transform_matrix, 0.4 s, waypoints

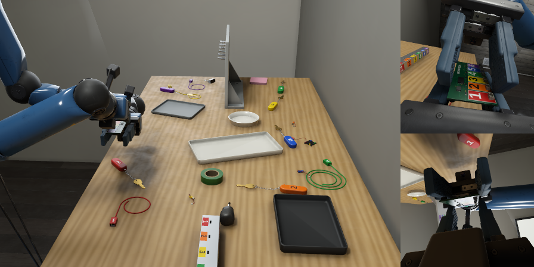R 479 89 183, 0 83 -55, -100 0 0, 39. L 479 40 142, 0 -100 0, -100 0 0, 46. Base. Camera 765 -939 617, -6 91 -42, 100 6 -1
right matrix: -0.002 -1.000 -0.001 0.479 -0.555 0.000 0.832 0.089 -0.832 0.002 -0.555 0.183; gripper: 0.039
left matrix: 0.003 -1.000 -0.001 0.479 -0.003 0.001 -1.000 0.040 1.000 0.003 -0.003 0.142; gripper: 0.046
base: 0.000 0.000 0.000

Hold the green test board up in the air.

right matrix: -0.002 -1.000 0.000 0.480 -0.544 0.001 0.839 0.089 -0.839 0.001 -0.544 0.182; gripper: 0.020
